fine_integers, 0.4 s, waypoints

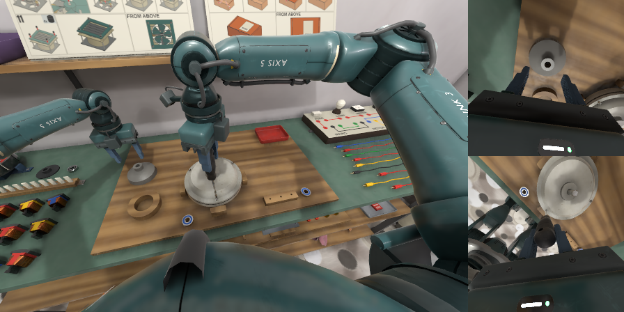R 373 -19 250, 1 0 -100, 88 -48 0, 33. L 579 261 122, 0 0 -100, 8 -100 0, 64. Base. Camera 109 -18 517, 70 -16 -70, -22 -98 0
37269,-1868,25023,26987,16073,117,3295,57893,26082,12194,31362,1239,67,6395,0,0,0

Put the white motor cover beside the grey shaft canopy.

37937,-5139,28070,29684,10265,107,2354,53976,16075,14519,31399,-307,64,6395,-1,1,0
